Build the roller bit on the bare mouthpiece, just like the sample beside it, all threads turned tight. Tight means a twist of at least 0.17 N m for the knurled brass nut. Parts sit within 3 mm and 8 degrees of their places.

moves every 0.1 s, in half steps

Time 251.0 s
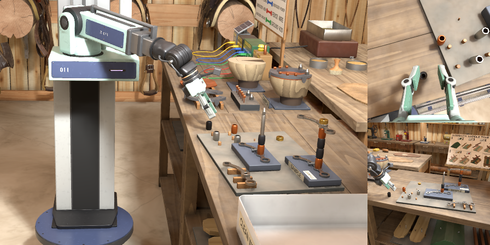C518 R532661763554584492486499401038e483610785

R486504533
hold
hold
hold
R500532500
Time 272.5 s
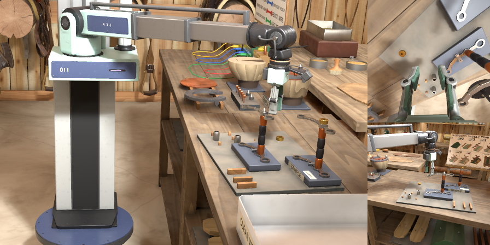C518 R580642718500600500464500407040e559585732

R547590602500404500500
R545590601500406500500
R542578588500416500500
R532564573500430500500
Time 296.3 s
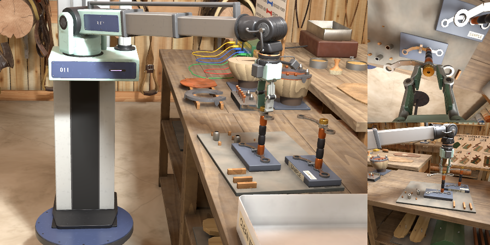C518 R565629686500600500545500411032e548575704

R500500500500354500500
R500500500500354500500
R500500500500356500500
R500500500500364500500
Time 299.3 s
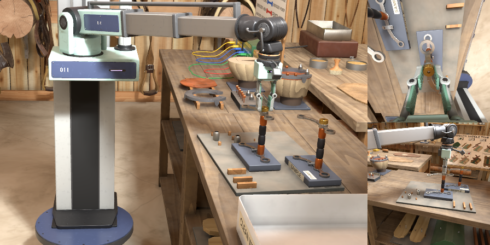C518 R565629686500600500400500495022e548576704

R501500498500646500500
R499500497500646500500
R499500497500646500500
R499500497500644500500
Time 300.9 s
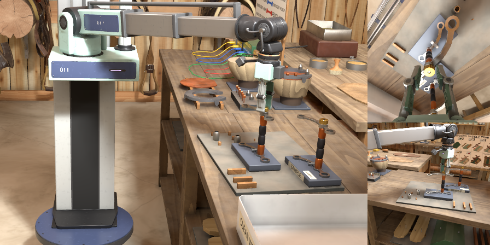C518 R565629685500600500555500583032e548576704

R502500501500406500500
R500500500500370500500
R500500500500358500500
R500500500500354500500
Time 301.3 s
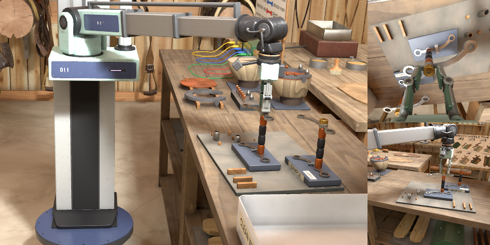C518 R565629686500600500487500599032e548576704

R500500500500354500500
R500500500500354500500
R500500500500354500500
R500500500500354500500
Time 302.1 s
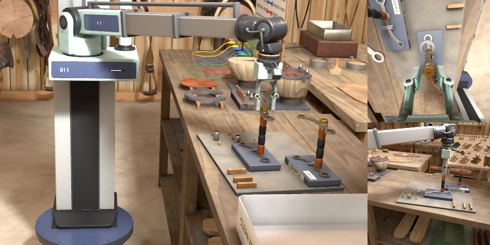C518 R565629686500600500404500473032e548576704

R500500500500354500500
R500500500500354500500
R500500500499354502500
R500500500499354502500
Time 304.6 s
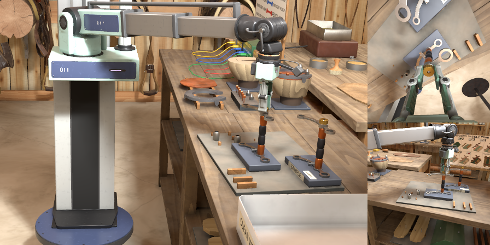C518 R565630686500600500447500415022e548576704

R501500498500640500500
R501500498500640500500
R501500498500640500500
R501500498500640500500
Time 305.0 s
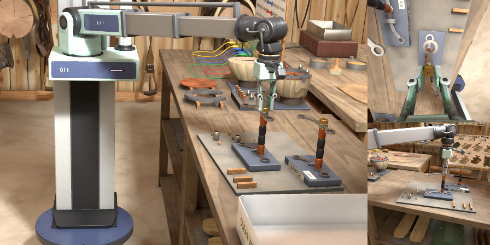C518 R565630686500600500402500480022e548576704

R501500498500640500500
R501500498500640500500
R500500500500632500500
R500500500500594500500
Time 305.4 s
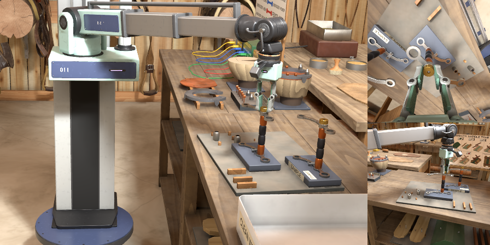C518 R565630686500600500417500556022e548576704

R500500500500552500500
hold
hold
hold
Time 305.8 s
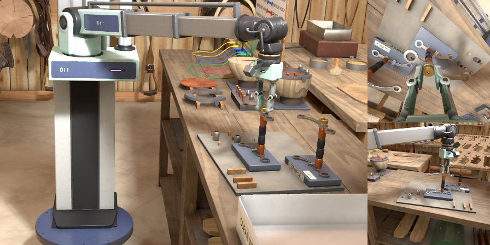C518 R565630686500600500425500566023e548576704

hold
R500500500500514500500
R500500500500522500500
R500500500500522500500
hold
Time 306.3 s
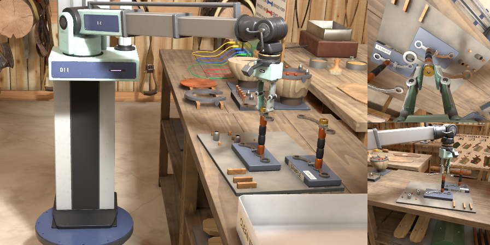C518 R565630686500600500431500572023e548576704

hold
hold
R500500500500502500520
hold
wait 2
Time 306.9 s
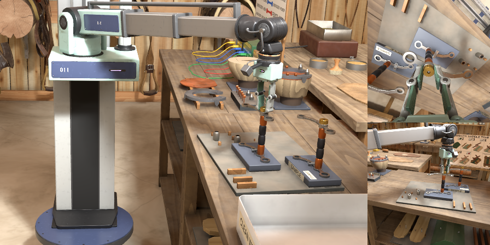C518 R565630686500600500432500573023e548576704

hold
hold
hold
hold
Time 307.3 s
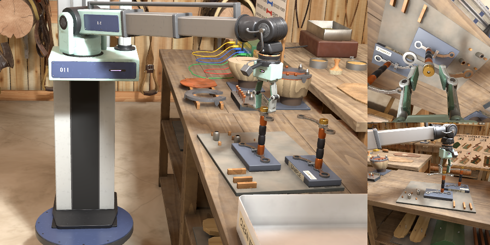C518 R565630686500600500433500574043e548576704

R500496500500502500516
R498468499
R496434503
R483406518
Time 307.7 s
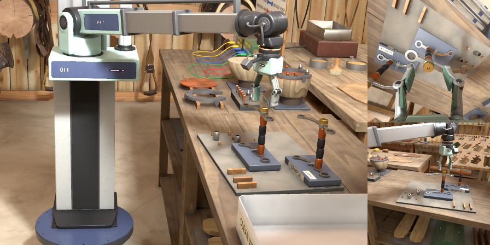C518 R565623686500600500433500574059e548572704

R465398537
R455414549
R455438549
R469468534
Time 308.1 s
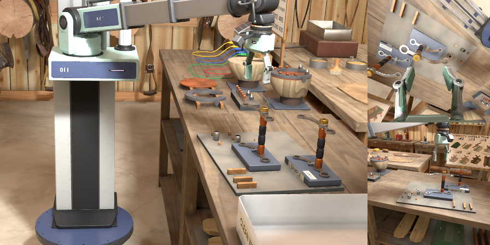C518 R558609693500600500433500574059e542559711

R483486516
hold
hold
hold
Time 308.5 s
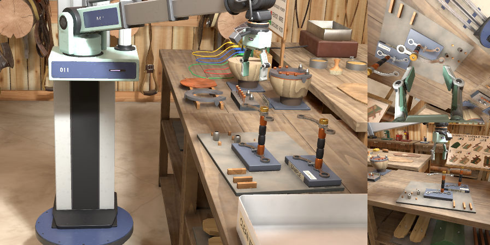C518 R556608695500600500433500574059e540557713

hold
hold
hold
hold
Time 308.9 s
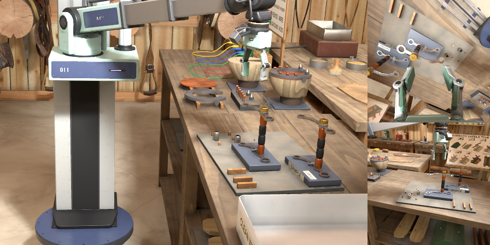C518 R556608695500600500433500574059e540557713

hold
hold
hold
hold
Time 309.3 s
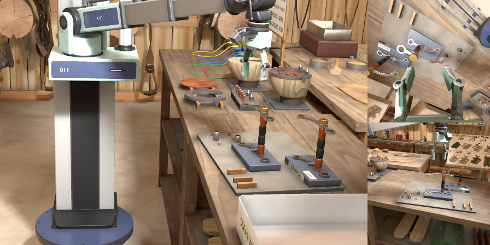C518 R556608695500600500433500574059e540557713

done
